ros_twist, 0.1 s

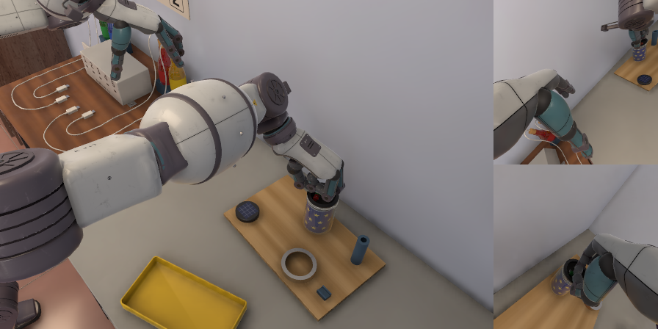R 936 -388 118, 5 -5 -100, 59 -81 6, 0, tips 24 49 133, 28 64 134, 9 54 85. L 692 -26 276, 0 0 -100, -100 0 0, 119, tips 21 14 152, 30 -130 154, 6 -130 154. Camera 588 -840 809, 26 62 -74, 92 -39 0

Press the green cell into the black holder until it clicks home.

right_twist: {linear: {x: 0.000, y: 0.004, z: 0.001}, angular: {x: -0.01, y: 0.02, z: -0.48}}
right_gripper: {position: 0.000}
right_thumb: {thumb_x: 0.000, thumb_y: 0.000, thumb_z: 0.000}
right_index: {index_x: 0.000, index_y: 0.000, index_z: 0.000}
right_middle: {middle_x: 0.000, middle_y: -0.001, middle_z: -0.012}
left_twist: {linear: {x: 0.000, y: 0.000, z: 0.000}, angular: {x: 0.00, y: 0.00, z: 0.00}}
left_gripper: {position: 0.119}
left_thumb: {thumb_x: 0.000, thumb_y: 0.000, thumb_z: 0.000}
left_index: {index_x: 0.000, index_y: 0.000, index_z: 0.000}
left_middle: {middle_x: 0.000, middle_y: 0.000, middle_z: 0.000}
